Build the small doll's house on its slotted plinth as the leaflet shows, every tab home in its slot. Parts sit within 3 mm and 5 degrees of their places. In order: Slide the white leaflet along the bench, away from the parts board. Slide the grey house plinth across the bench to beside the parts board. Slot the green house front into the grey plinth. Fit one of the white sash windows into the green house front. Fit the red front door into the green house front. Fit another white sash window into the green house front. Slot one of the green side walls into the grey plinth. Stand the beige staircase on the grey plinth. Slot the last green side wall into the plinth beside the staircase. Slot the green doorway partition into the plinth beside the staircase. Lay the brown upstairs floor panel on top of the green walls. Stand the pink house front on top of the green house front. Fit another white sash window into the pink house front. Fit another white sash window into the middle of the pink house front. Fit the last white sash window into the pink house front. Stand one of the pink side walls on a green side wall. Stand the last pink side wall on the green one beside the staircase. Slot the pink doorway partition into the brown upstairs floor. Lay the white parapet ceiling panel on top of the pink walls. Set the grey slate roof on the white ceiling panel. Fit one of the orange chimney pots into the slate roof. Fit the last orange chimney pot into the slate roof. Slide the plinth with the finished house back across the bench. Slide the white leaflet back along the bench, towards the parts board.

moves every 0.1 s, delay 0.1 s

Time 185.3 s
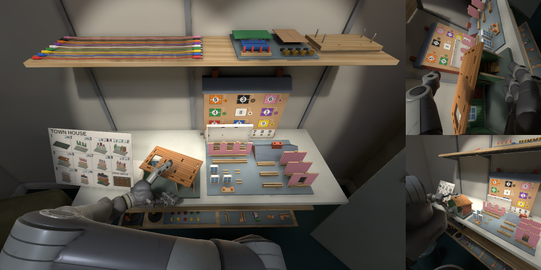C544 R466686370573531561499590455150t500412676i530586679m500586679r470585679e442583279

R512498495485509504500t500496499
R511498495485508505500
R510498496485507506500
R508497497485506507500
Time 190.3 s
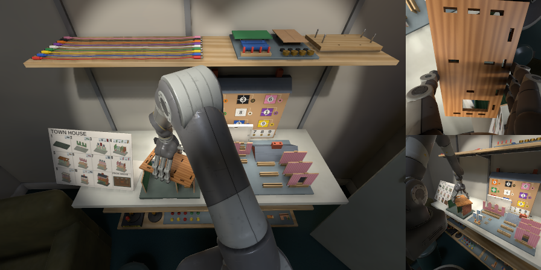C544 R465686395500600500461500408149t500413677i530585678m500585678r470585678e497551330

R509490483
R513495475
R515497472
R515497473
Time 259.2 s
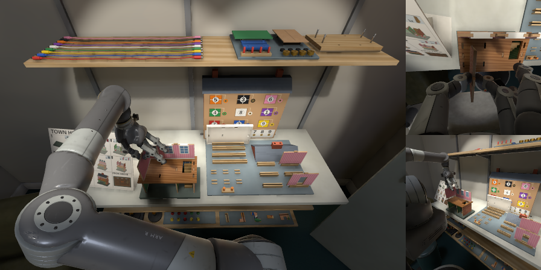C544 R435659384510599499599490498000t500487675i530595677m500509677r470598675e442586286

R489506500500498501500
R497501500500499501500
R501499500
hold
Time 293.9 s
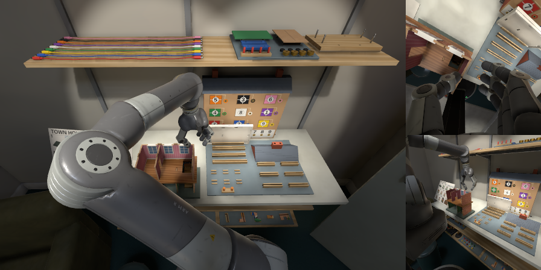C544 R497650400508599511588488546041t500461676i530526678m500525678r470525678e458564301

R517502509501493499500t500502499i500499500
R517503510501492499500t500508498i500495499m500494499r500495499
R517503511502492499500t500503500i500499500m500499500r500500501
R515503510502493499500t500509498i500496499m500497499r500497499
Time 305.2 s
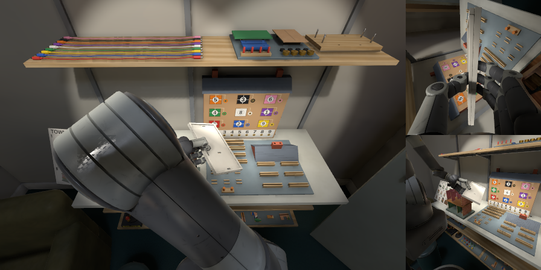C544 R502648384571548552449586490003t500486675i530512677m500512677r470513678e479541287

R476497497503485489500
R476498497504485489500
R476501497505485490500
R474503496504484490500
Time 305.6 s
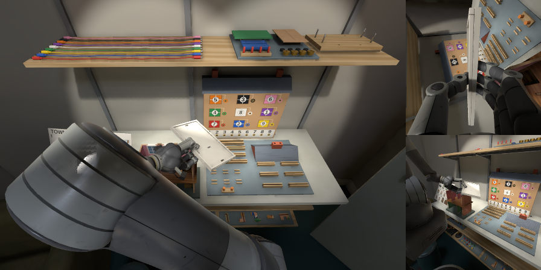C544 R492647383564536568465592485003t500486675i530512677m500512677r470513678e474544282

R474505495504484491500
R475508495505484492500i500491497
R476510494505484491500
R477511493505484491500
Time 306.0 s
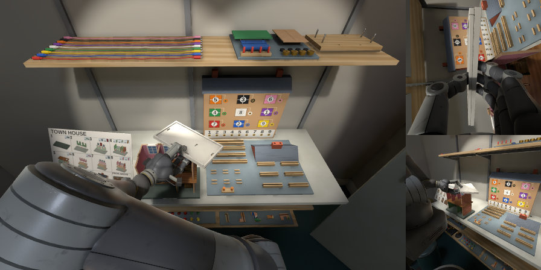C544 R480650382549523584482597484003t500486675i530512677m500512677r470513678e466550274

R479512493505484493500
R483513494504485494500
R490512496503491496500
R498511499
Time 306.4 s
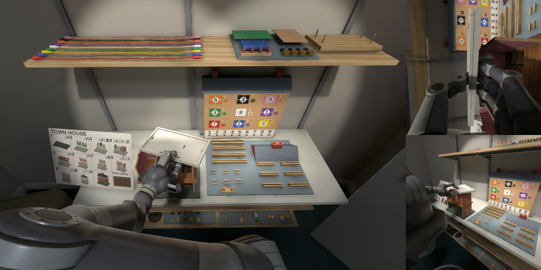C544 R471656379530513594496599488003t500486675i530512677m500513677r470513678e456561265

R500510500
R500509500500500500500
R501506500
hold
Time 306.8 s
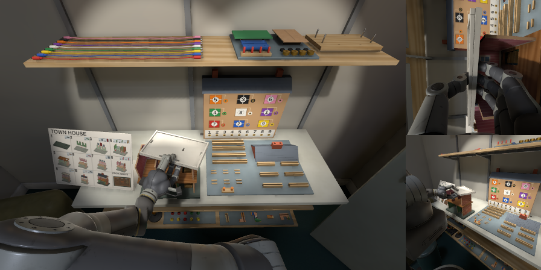C544 R471660379530513594496599488003t500486675i530513677m500512677r470513678e453565266

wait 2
Rt500510496i500495498m500493498r500495498
Rt500501500i500499500m500499500r500499500
Rt500498500i500502500m500501500r500501500
Rt500497500i500503500m500503500r500503500
Rt500497499i500504499m500504499r500504499
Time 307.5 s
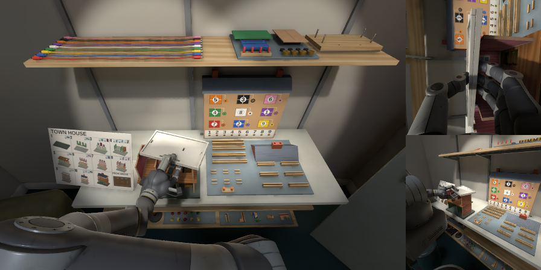C544 R471660379530513594496599488007t500484676i530514678m500514678r470514678e453565266

Rt500492500i500508500m500508500r500508500
Rt500490500i500509500m500510500r500510500
Ri500507501
hold
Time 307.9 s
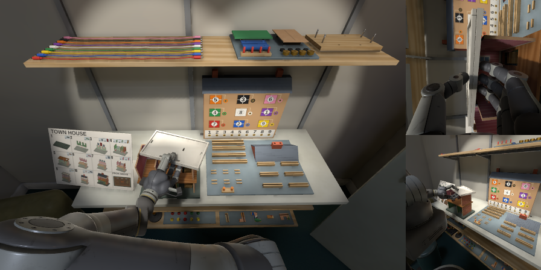C544 R471660379530513594496599488023t500476675i530522677m500523678r470523678e453565266

Rt500497500
Ri500501500
Ri500501500
R499499496
R496498489
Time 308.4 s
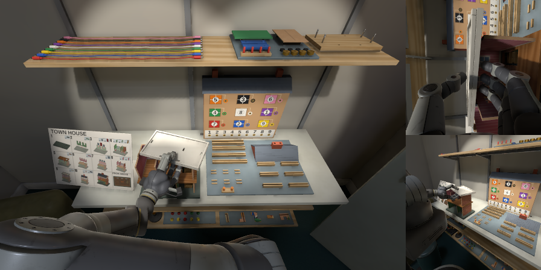C544 R471660379530513594496599488030t500472675i530525678m500526678r470526678e453565265

R494498482
R493497477
R499496482498504498500t500491500i500510500m500509500r500509500
R509497495495510496500t500482500i500518500m500517500r500517500
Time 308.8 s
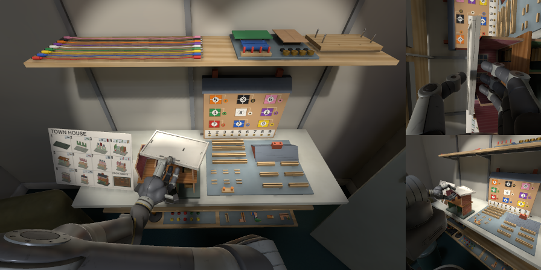C544 R469659370532514594497599487033t500471676i530527678m500527678r470527678e456561262

R516497504492514494500t500475500i500523500m500523500r500523500
R519497505490515494500t500472500i500526500m500526500r500526500
R519497502489514495500t500472500i500528500m500528500r500528500
R519498500489514496500t500470500i500529500m500528500r500524500
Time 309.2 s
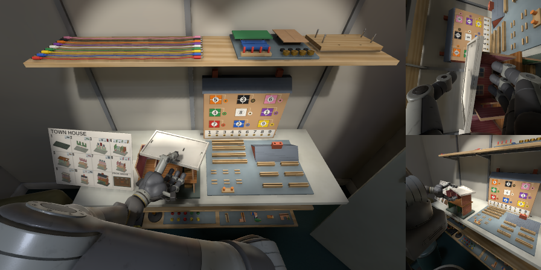C544 R477658371553523582501596473091t500442676i530557679m500557678r470557678e460556269

R519498499488514497500t500470500i500523500m500523500r500526500
R518498498486513498500t500476501i500524500m500524500r500526500
R517497498486512499500
R515497498486511500500i500510499m500510499r500508499
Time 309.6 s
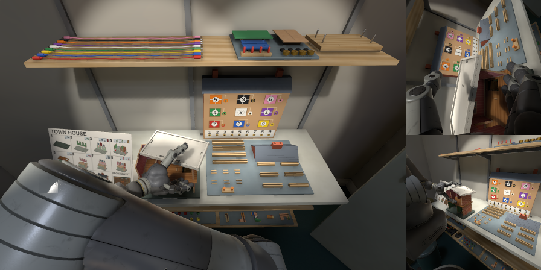C544 R485657370568535564497589454152t500412677i530588679m500588679r470589678e466550278

R514497497485511501500t500494498
R512496497484510503500t500497499
R510496497484508504500r500501500
R507496498484507505500
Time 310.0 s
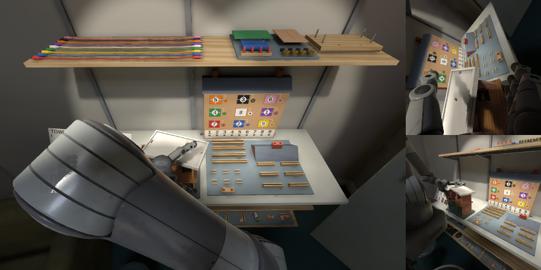C544 R490656368574549545488577437152t500408676i530591678m500590678r470590678e472546284

R504495499484507507500
R502495501485506509500
R500494502485505510500
R497494503485504510500
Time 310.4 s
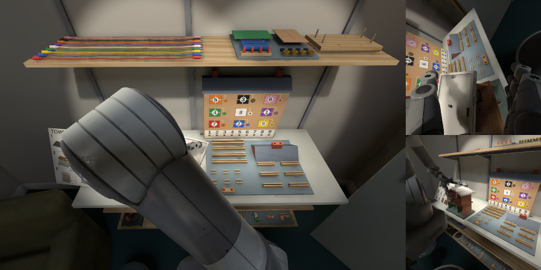C544 R491654367570568522471554421152t500408676i530591678m500590678r470591678e484539293

R494493505486502512500
R492492507487501513500
R491492509489501514500
R489492512490500515500
